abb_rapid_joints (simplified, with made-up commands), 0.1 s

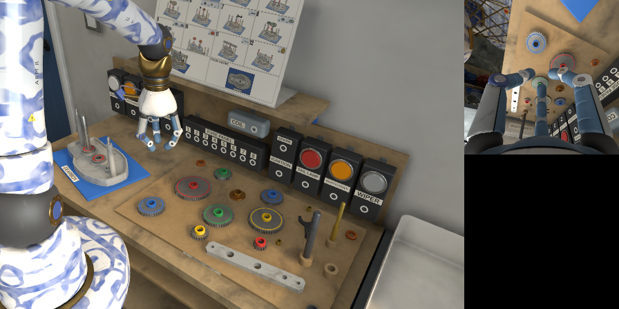R joints -34 12 -26 115 7 54 12, 434 74 210, -1 1 -100, 99 -14 -1, 26, tips 0 -21 146, 18 10 146, -18 10 147. Torso joints 580. Base. Camera -122 -467 685, 72 43 -55, 54 -84 7
MoveAbsJ [-33.9,12.2,-25.7,115.2,7.0,54.4,12.4], v10, fine, tool0;
g_MoveTo 25.7;
Set_thumb [0.0,-21.0,146.4];
Set_index [17.9,10.5,146.1];
Set_middle [-17.9,10.5,146.7];
Set_torso [580.2];
Set_base [0.0,0.0,0.0];

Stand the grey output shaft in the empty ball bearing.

MoveAbsJ [-28.2,11.2,-28.1,116.4,6.6,54.1,4.6], v300, fine, tool0;
g_MoveTo 26.0;
Set_thumb [0.0,-20.4,146.1];
Set_index [17.4,10.1,145.8];
Set_middle [-17.7,10.9,145.9];
Set_base [0.0,-0.2,0.0];
